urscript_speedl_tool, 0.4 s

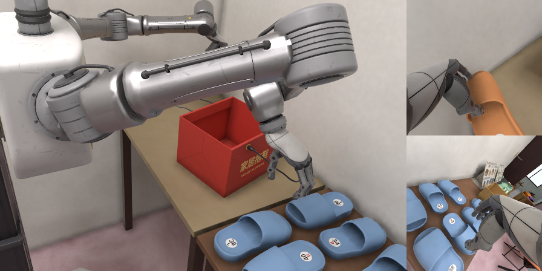R 265 580 703, 0 100 0, 76 0 -65, 64, tips 12 11 134, 25 91 135, 7 91 135, -12 91 132. L 100 589 1461, -18 98 1, -84 -15 -52, 47, tips 12 -9 134, 17 -95 136, 7 -48 68, -11 -46 60. Base. Camera 1619, 5 55 84, 100 -9 0

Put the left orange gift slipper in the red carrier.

speedl(in_tool([0.000, 0.001, 0.000, 0.00, 0.00, 0.00]), a=5) # right
rq_move(97) # right
set_thumb([0.000, 0.000, 0.000]) # right
set_index([0.000, 0.000, 0.000]) # right
set_middle([0.000, 0.000, 0.000]) # right
set_ring([0.000, 0.000, 0.000]) # right
speedl(in_tool([0.201, 0.092, -0.066, 0.00, 0.03, -0.17]), a=5) # left
rq_move(178) # left
set_thumb([-0.004, 0.001, 0.002]) # left
set_index([0.000, 0.000, 0.000]) # left
set_middle([0.000, 0.000, 0.000]) # left
set_ring([0.000, 0.000, 0.000]) # left
set_base([0.000, 0.000, 0.000])
